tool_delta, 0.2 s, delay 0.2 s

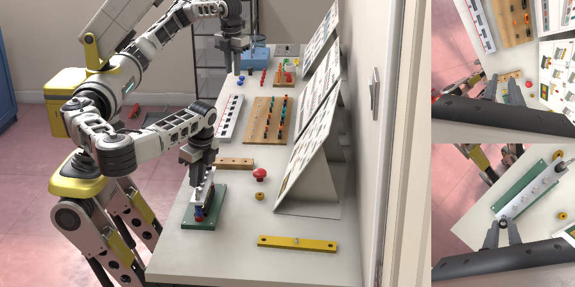R -96 841 1461, -13 98 11, 63 0 77, 18. L 21 698 1927, 0 100 0, 77 0 -63, 23. Base. Camera 986, -2 45 89, 100 5 0

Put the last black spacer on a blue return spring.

R496499517500500500482 L500500500 B500500500
